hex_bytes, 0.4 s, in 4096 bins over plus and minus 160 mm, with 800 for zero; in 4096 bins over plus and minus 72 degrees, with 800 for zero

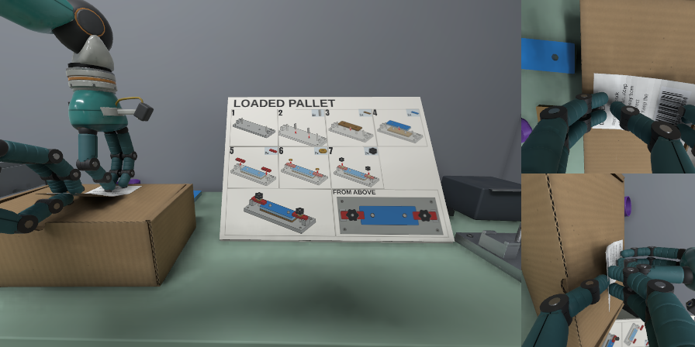R -263 91 252, 0 48 88, 0 -88 48, 0, tips 0 -7 145, 12 7 146, -12 7 146. L -261 100 342, 1 100 0, 0 0 -100, 2, tips 0 11 145, 12 -8 146, -12 -9 146. Base. Head 0 14. Camera 1071, 0 25 97, 100 0 0

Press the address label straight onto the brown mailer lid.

7FE81F7EE800800800FFF8007AB81F80086282480084C817800800800800800800F7B8008008008007EB8008007F5813800800800800800
